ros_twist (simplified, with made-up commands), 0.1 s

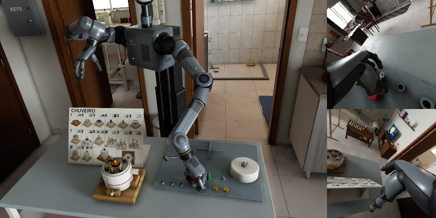R 505 24 1290, 0 0 -100, 100 0 0, 96, tips 17 -13 122, 29 106 123, 6 107 125, -18 107 121. L 471 640 854, 0 0 -100, -7 -100 0, 15, tips 17 -24 108, 26 -68 109, 6 -44 75, -13 -40 67. Camera 1138 1142 1717, -63 -61 -48, -66 74 -8

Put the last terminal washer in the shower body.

right_twist: {linear: {x: 0.000, y: 0.000, z: 0.000}, angular: {x: 0.00, y: 0.00, z: 0.00}}
right_gripper: {position: 0.096}
right_thumb: {thumb_x: 0.000, thumb_y: 0.000, thumb_z: 0.000}
right_index: {index_x: 0.000, index_y: 0.000, index_z: 0.000}
right_middle: {middle_x: 0.000, middle_y: 0.000, middle_z: 0.000}
right_ring: {ring_x: 0.000, ring_y: 0.000, ring_z: 0.000}
left_twist: {linear: {x: -0.004, y: 0.000, z: -0.006}, angular: {x: 0.00, y: 0.00, z: 0.00}}
left_gripper: {position: 0.015}
left_thumb: {thumb_x: 0.000, thumb_y: 0.000, thumb_z: 0.000}
left_index: {index_x: 0.000, index_y: 0.000, index_z: 0.000}
left_middle: {middle_x: 0.000, middle_y: 0.000, middle_z: 0.000}
left_ring: {ring_x: 0.000, ring_y: 0.000, ring_z: 0.000}
